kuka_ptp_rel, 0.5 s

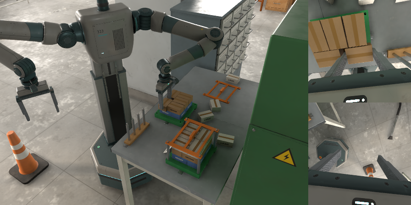R joints -7 112 -6 132 -82 66 -140, 382 -466 283, 0 0 -100, 0 -100 0, 128. L joints 78 47 -110 137 -118 77 125, 385 207 97, 0 0 -100, 52 -86 0, 83. Torso joints 808. Base. Camera 1507 -358 1070, -73 32 -61, 43 90 -4

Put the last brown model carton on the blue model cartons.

R: PTP_REL {A1 -0.05, A2 0.01, A3 0.05, A4 -0.03, A5 0.02, A6 0.00, A7 -0.02}
L: PTP_REL {A1 -0.02, A2 -0.14, A3 0.05, A4 -0.14, A5 0.26, A6 0.06, A7 -0.04}
L: GRIP(98.0)
